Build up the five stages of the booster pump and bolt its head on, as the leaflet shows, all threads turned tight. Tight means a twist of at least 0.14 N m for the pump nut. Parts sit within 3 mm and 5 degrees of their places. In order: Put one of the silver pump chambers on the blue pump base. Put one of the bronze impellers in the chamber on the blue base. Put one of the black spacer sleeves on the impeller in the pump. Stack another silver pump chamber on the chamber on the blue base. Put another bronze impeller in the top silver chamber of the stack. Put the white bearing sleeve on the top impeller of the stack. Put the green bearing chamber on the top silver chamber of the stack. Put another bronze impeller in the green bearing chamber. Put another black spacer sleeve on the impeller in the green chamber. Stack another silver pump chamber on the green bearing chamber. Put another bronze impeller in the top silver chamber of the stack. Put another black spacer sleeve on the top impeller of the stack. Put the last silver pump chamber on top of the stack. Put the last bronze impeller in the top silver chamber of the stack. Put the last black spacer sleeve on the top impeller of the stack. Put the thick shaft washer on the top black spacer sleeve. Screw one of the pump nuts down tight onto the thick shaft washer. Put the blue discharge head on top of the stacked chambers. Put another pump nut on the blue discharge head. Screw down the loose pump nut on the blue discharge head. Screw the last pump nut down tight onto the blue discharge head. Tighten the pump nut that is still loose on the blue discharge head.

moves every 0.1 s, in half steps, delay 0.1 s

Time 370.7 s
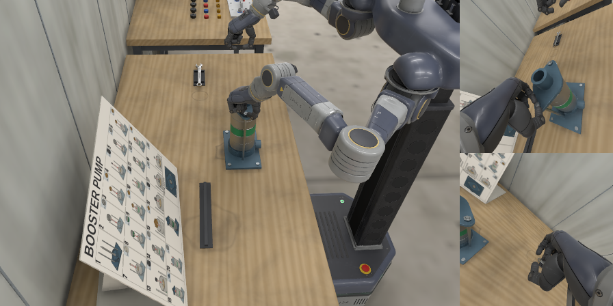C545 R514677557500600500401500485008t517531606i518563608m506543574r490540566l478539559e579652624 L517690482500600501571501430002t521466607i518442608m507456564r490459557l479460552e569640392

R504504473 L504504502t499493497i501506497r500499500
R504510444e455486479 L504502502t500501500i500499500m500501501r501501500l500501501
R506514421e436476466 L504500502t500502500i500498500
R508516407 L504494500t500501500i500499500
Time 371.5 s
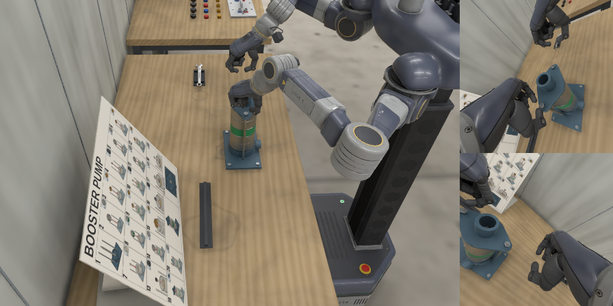C545 R515682527500600500401500485008t517531606i518563608m506543574r490540566l478539559e557647609 L519682480500600501572500431009t521471608i518437608m507457565r491459557l478460553e571637391

R508512426e451492435 L546468415500468500500t496512501m500500506r499500506
R507508446e466498449 L548486410500468500500i499493501m499500505
R504504473 L547494412498470499500r500499503l500500503
L544498419499470497500r500500502
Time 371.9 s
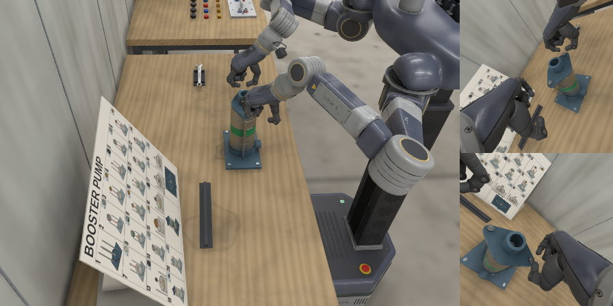C545 R517685512500600500401500485008t517531606i518563608m506543574r490540566l478539559e545645595 L528677461500600501586501450031t516485609i516421609m506457573r490460564l479461558e588636381

L534500436501476498500t499501499r500500502
L525500454500484500500
L514500475498492499500
hold
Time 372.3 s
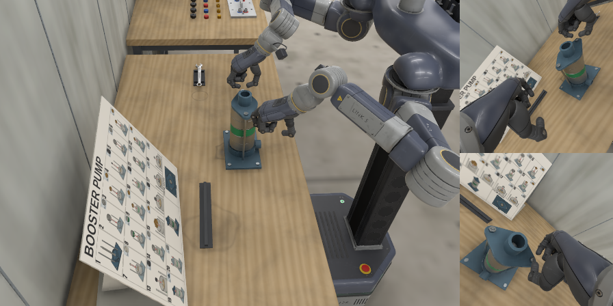C545 R517685512500600500401500485008t517531606i518563608m506543574r490540566l478539559e545645594 L535677448500600501593500464032t516486608i516421609m506457574r490460566l479461559e606639376

hold
hold
hold
hold
L504498502
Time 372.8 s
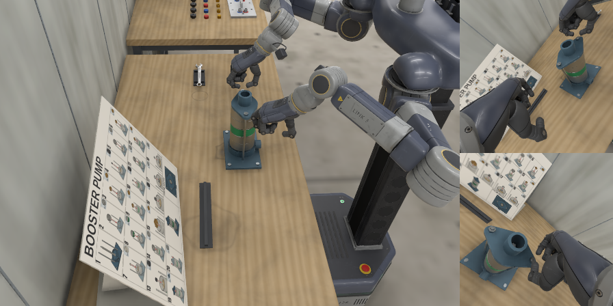C545 R516685512500600500401500485008t517531606i518563608m506543574r490540566l478539559e545645594 L535677448501600500594500465032t515486608i516421609m506457574r490460566l479461559e606639376

R503498503 L503498503
hold
hold
hold
R502502501500486500500
